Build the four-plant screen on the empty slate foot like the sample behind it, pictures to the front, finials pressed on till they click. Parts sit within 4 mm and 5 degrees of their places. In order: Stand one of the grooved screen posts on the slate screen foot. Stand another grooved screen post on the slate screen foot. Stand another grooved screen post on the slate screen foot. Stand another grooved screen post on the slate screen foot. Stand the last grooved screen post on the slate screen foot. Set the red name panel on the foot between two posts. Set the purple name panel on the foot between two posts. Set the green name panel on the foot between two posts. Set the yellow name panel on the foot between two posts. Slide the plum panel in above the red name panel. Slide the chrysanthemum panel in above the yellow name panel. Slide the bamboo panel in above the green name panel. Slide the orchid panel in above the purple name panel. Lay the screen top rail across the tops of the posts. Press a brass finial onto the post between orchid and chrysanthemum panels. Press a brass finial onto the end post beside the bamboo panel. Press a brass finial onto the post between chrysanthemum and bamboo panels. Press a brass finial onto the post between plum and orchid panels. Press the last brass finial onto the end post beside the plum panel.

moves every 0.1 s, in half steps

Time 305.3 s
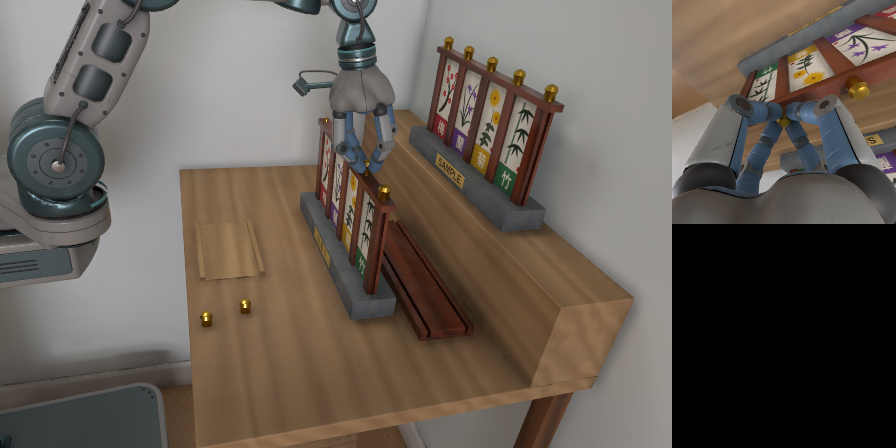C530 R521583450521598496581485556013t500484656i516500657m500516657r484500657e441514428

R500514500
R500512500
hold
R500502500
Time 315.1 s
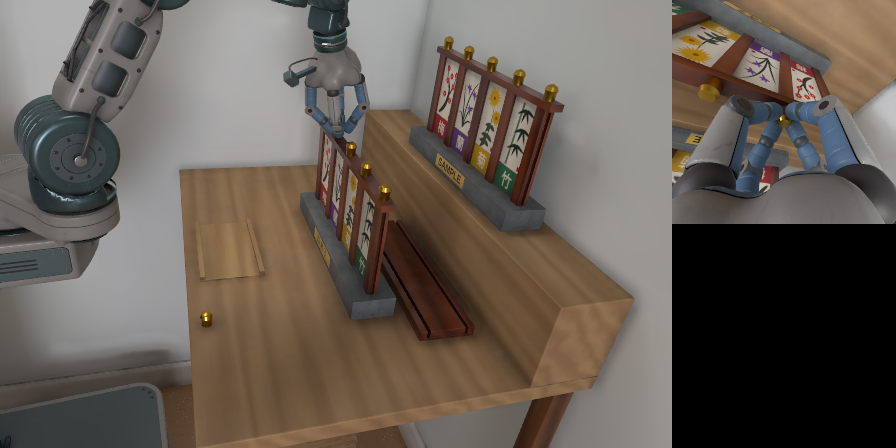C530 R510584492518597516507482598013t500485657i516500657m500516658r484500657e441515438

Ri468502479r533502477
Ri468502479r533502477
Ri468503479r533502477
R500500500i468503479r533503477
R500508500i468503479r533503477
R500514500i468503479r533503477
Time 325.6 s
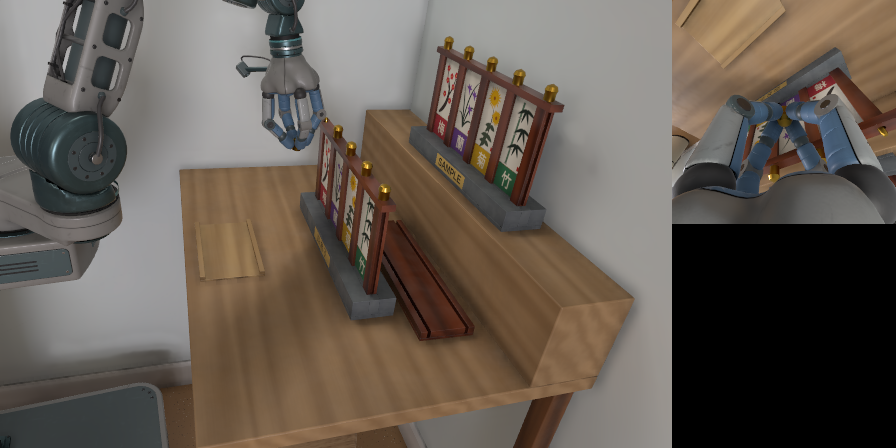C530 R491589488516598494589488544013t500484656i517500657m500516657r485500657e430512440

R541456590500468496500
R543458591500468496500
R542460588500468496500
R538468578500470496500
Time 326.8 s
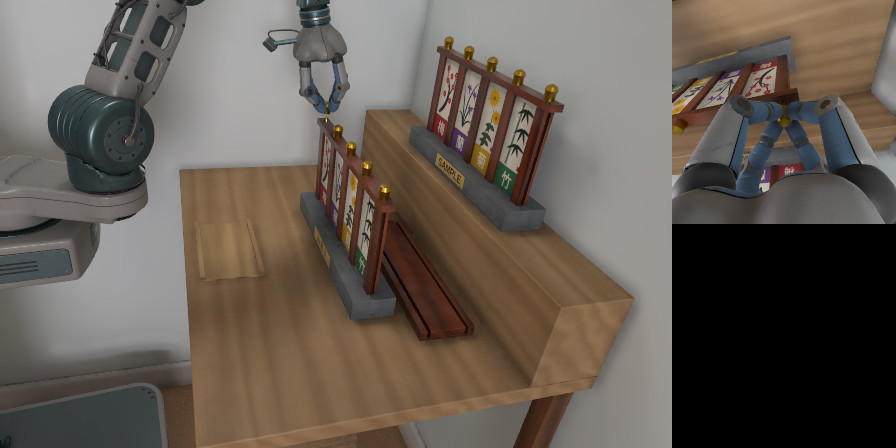C530 R504580515521598501568485572013t500484656i517500657m500516657r485500657e440517465

R501500498t500520489i469501479
R502504496499500497500
R502508496498500495500
R501510498
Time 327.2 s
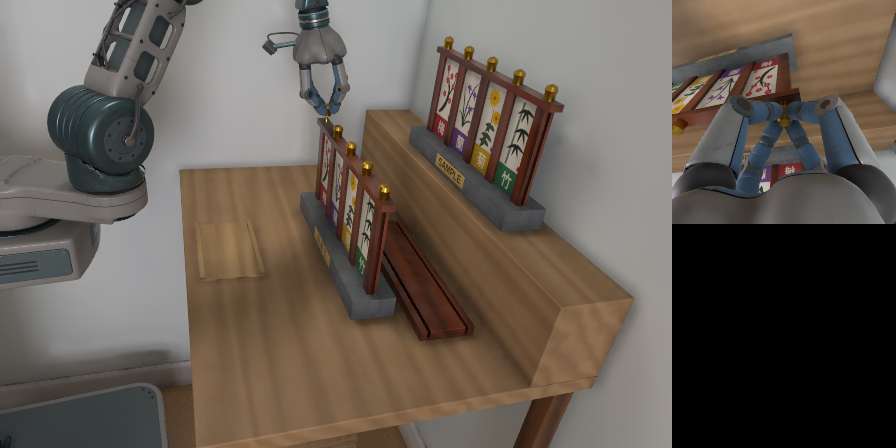C530 R504581514523597500568484572013t500484657i517500656m500516657r485500657e440517465

R499512497
R501512498
R500510500
R500508500
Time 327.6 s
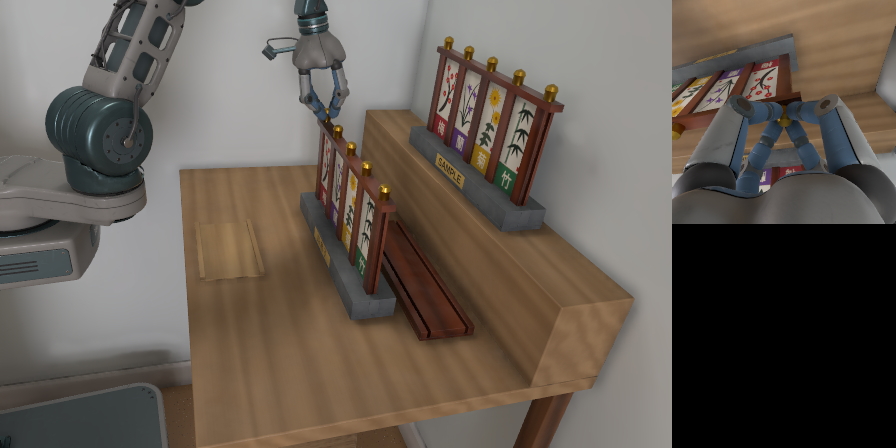C530 R504583514523597500568484572013t500484657i517500656m500516657r485500657e440517464

hold
hold
hold
R500508500
R500514500
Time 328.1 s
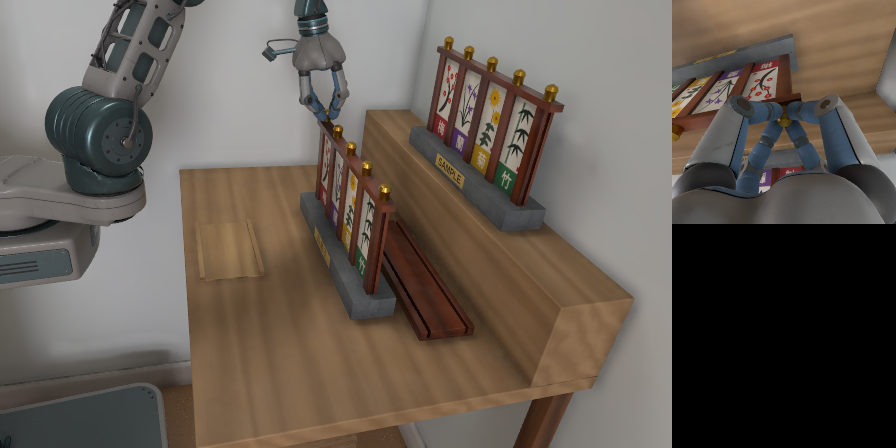C530 R504584514523597500568484572013t500484657i517500656m500516657r485500657e440518464

R498512499
R498508499500500500500
R500504500
R500498500
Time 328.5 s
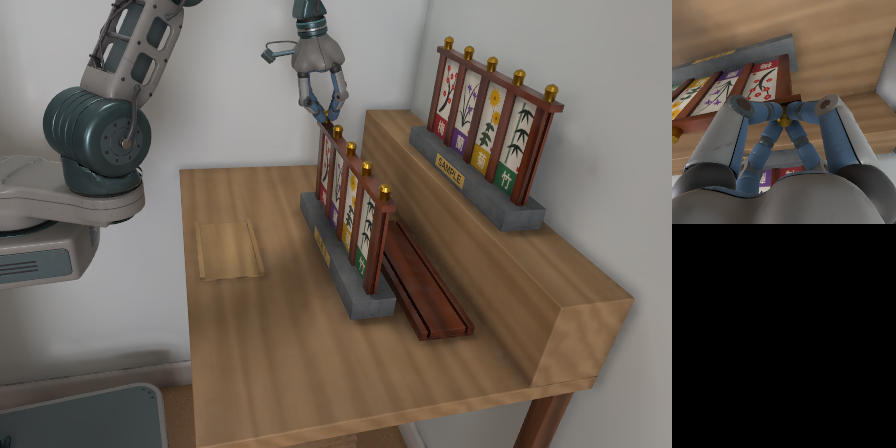C530 R504584514524597500567483572013t500484657i517500656m500516657r485500657e440517463

R500494500
R500492500
R500492500
R500494500
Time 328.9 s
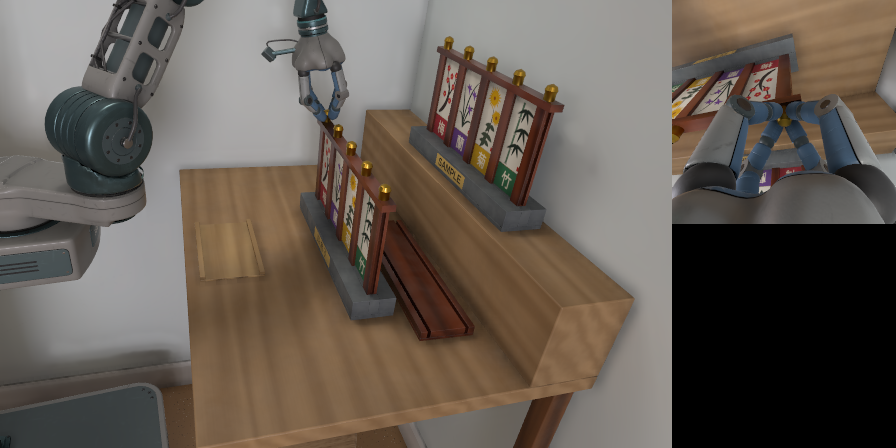C530 R504584514524597500568484572013t500484657i517500657m500516657r485500657e440517464

hold
hold
R499500502t500510495i483500491m500482491r517500491
R499504502t500499500i501500500m500501500r500500499
R498504499t500498500i502500500m500502500r498500500
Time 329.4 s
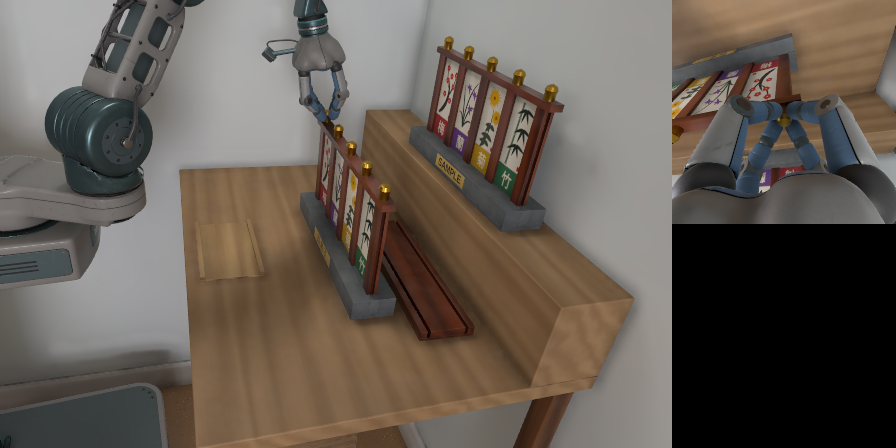C530 R504584514524597500568483572015t500483657i518500657m500517658r484500657e440518464

R498502499t500496500i504500500m500504500r496500500
Rt500490500i510500500m500510500r489500500
R500500500t500477500i523500500m500525499r477500500
R501494498t500474500i532500500m500532499r468500500
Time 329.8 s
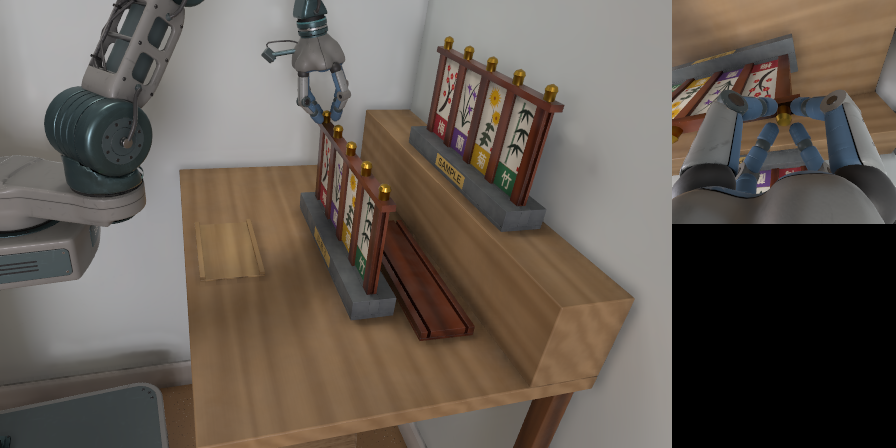C530 R504584514524597500568484572038t500471657i528500657m500528658r473500657e440517464

R499482497t500473501i535500500m500532500r468500501
R493464497t500479500i522500500r478500500
R481446494i510500500
R459440489
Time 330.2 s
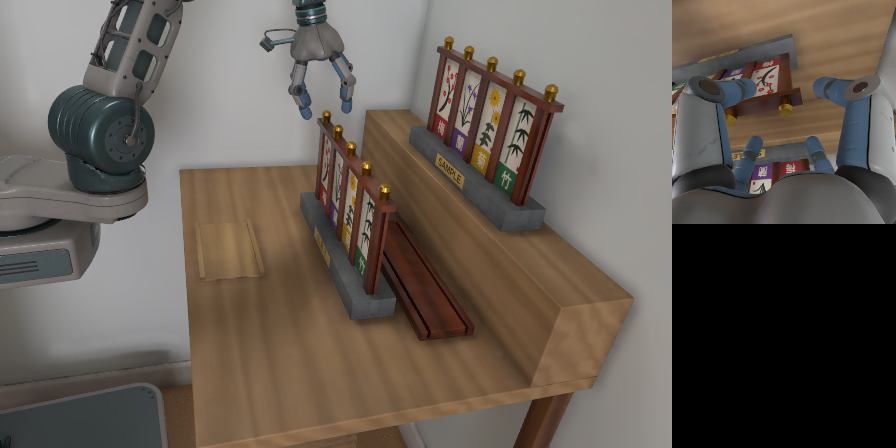C530 R502577513524597500567483572097t500442658i559500658m500558658r442500658e438515464

R437442483
R417456479
R404470475
R401484472
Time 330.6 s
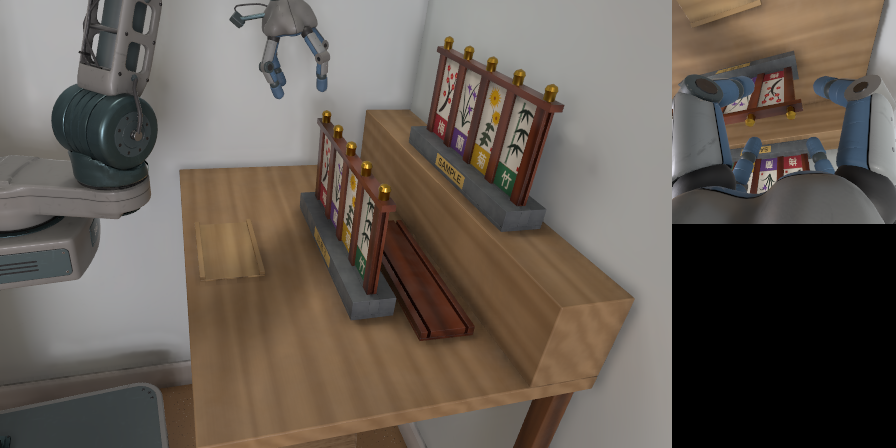C530 R486567510524597501567483572100t500440657i559500658m500559658r441500658e428509458

R407490472
R429496477
R452498485
R476500494
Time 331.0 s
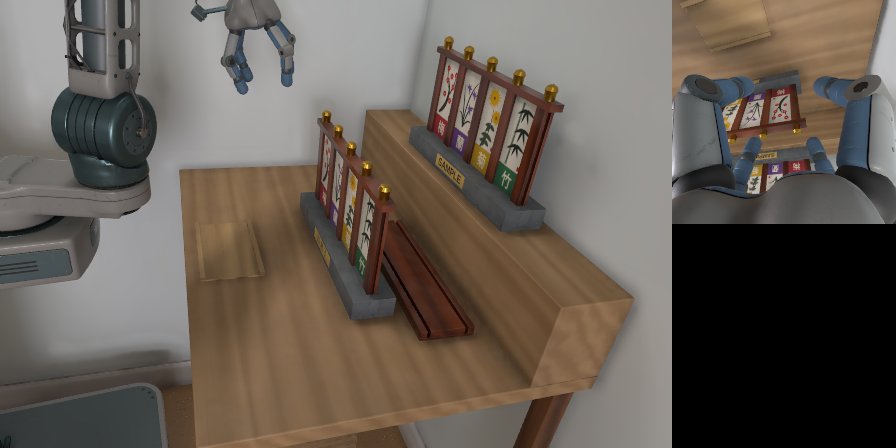C530 R471566505524597501567483572100t500440657i559500658m500559658r441500658e421506449

hold
hold
R500502500
hold
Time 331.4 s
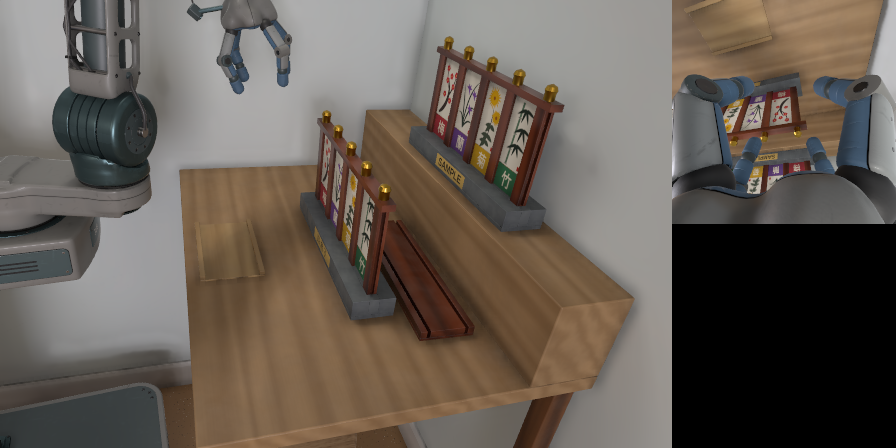C530 R470566505524597500568483572100t500440657i559500658m500559658r441500658e421506449

hold
R500500500
hold
hold
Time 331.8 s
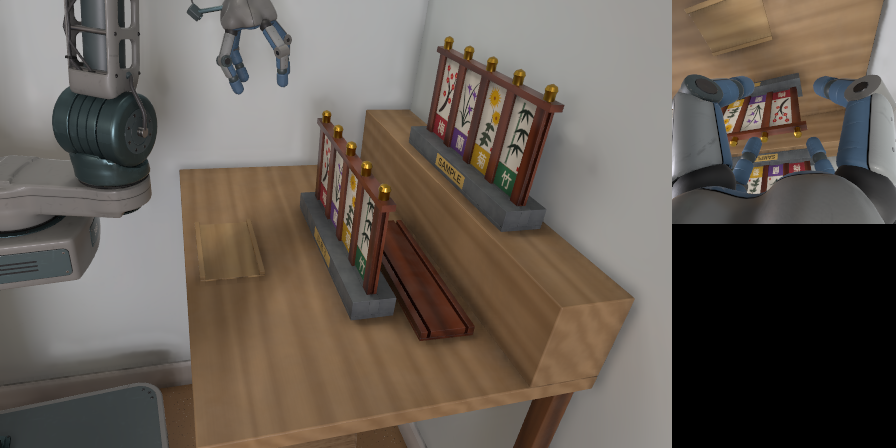C530 R470566505524597500568484572100t500440657i559500658m500559658r441500658e421506449

hold
hold
hold
hold
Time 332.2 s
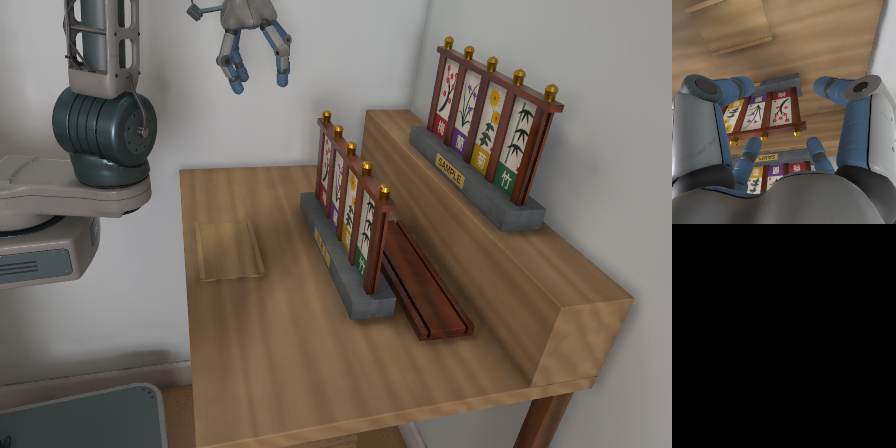C530 R470566505524597500568484572100t500440657i559500658m500559658r441500658e421506449

done
